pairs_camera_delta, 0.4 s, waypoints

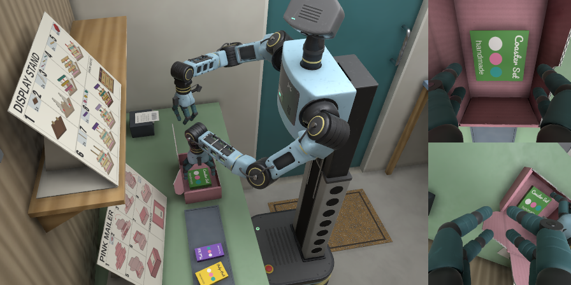R -120 -102 1546, 0 76 66, 69 47 -55, 18, tips 19 -17 131, 19 17 131, -19 17 131, -19 -17 131. L -63 122 1543, 1 71 71, 98 -14 12, 97, tips 18 56 131, 19 -57 132, -19 -58 131, -19 57 131. Base. Camera 2068, -2 -71 -70

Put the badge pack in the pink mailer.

R: position x=-7 y=+3 z=-3 rotation rx=-1.0 ry=-13.7 rz=-12.5 grip=+1 thumb thumb_x=+0 thumb_y=+0 thumb_z=+0 index index_x=+0 index_y=+0 index_z=+0 middle middle_x=+0 middle_y=+0 middle_z=+0 ring ring_x=+0 ring_y=+0 ring_z=+0 | L: position x=+27 y=+71 z=-115 rotation rx=+0.3 ry=+14.3 rz=+13.7 grip=-26 thumb thumb_x=+0 thumb_y=-14 thumb_z=+0 index index_x=+0 index_y=+13 index_z=-1 middle middle_x=+0 middle_y=+15 middle_z=+1 ring ring_x=+0 ring_y=-13 ring_z=+0 | base forward=+0 left=+0 turn_left=+0.0
